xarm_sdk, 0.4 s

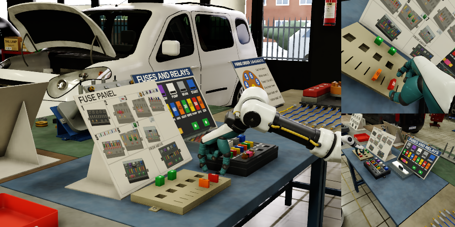R 571 -339 58, 0 0 -100, 88 -48 0, 24, tips 15 19 124, 15 74 126, 7 43 74, -10 40 66, -21 39 60. Base. Camera 590 918 457, 8 -98 -19, -100 -8 1
arm.set_servo_cartesian([571.2, -338.6, 58.3, 179.9, 0.0, 61.5])
arm.set_gripper_position(217)
arm.move_thumb(14.9, 19.2, 124.3)
arm.move_index(14.7, 74.1, 125.7)
arm.move_middle(6.7, 43.3, 73.6)
arm.move_ring(-9.9, 39.9, 66.0)
arm.move_little(-21.5, 39.3, 59.7)
base.move(0.0, 0.0, 0.0)

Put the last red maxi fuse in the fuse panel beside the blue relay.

arm.set_servo_cartesian([571.2, -338.2, 47.5, 179.8, -0.1, 61.5])
arm.set_gripper_position(220)
arm.move_thumb(14.9, 19.3, 124.3)
arm.move_index(14.6, 74.3, 125.7)
arm.move_middle(6.6, 43.9, 73.5)
arm.move_ring(-9.9, 39.9, 66.1)
arm.move_little(-21.1, 39.3, 59.2)
base.move(0.1, 0.0, 0.0)
